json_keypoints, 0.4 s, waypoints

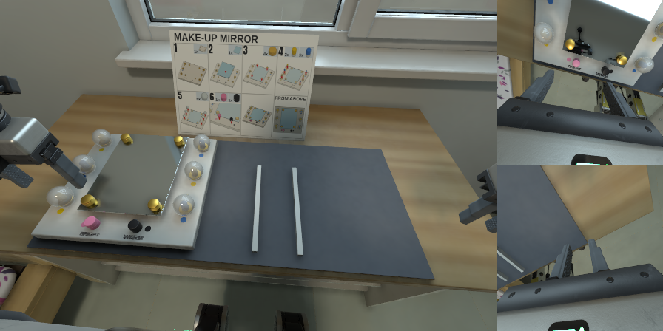R 301 -384 156, 0 0 -100, -30 -96 0, 30. L 297 367 198, 0 0 -100, 6 -100 0, 88. Base. Head 5 52. Camera 115 6 508, 61 5 -79, 8 -100 0
{"right": {"points": [300.9, -384.1, 275.6, 308.3, -360.2, 155.6, 293.4, -408.2, 155.7]}, "left": {"points": [297.1, 367.1, 317.6, 300.6, 312.9, 197.8, 294.0, 420.4, 197.3]}, "base": [0.0, 0.0, 0.000], "head": [0.079, 0.907]}

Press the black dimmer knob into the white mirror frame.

{"right": {"points": [301.0, -384.2, 275.6, 308.4, -360.3, 155.5, 293.5, -408.3, 155.6]}, "left": {"points": [299.8, 385.1, 325.5, 303.3, 331.4, 205.5, 296.6, 438.9, 205.5]}}
